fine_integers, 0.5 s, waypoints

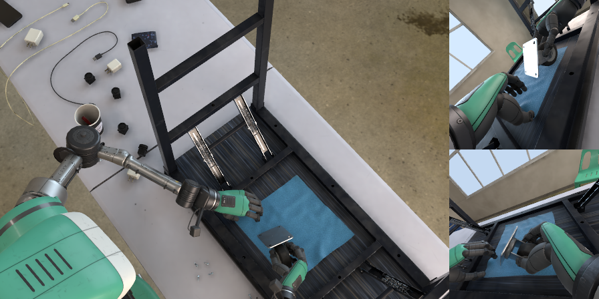R 588 -171 815, 18 85 -49, 98 -21 0, 32, tips 13 22 124, 18 69 125, 2 69 125, -14 69 121, -28 64 109. L 574 -30 782, 26 -22 -94, -71 62 -34, 50, tips 15 -15 124, 21 -79 125, 4 -79 125, -13 -80 121, -28 -82 109. Camera 247 -386 2340, 24 33 -91, 79 -61 -2
58753,-17059,81514,-17654,-14240,-10338,3184,1320,2183,12413,1799,6867,12529,231,6866,12465,-1409,6852,12131,-2791,6367,10925,57438,-2958,78176,-12168,26952,-4630,4951,1500,-1473,12430,2116,-7908,12537,427,-7942,12535,-1295,-7985,12118,-2797,-8225,10930

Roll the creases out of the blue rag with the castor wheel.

58039,-21978,81479,-17514,-14228,-10334,1677,1688,6976,10208,1971,4064,11449,389,5392,11903,-1348,6322,12003,-2554,6133,10833,57463,-2976,77732,-12177,26939,-4654,5448,1583,-972,12449,2104,-7973,12517,430,-7960,12539,-1299,-7990,12115,-2791,-8230,10927
